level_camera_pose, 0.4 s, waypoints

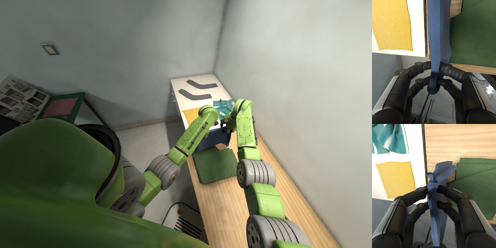R 259 664 490, -6 97 23, 23 24 -94, 3, tips 19 -10 145, 18 9 145, -18 9 145, -18 -9 145. L 86 665 447, -6 97 23, 22 24 -94, 3, tips 18 11 145, 18 -8 144, -18 -11 145, -18 10 144. Base. Camera 1685, 0 78 62, 100 0 0
R565666372494597523523524406003t500500500i500500500m500500500r500500500 L522666362494597523522524406003t500500500i500500500m500500500r500500500 B500500500

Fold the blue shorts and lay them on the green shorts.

R566670367495597523521524405000t499522487i500469481m500468481r500531480 L523670356495597524521524405000t501478488i500528483m500531482r500470482
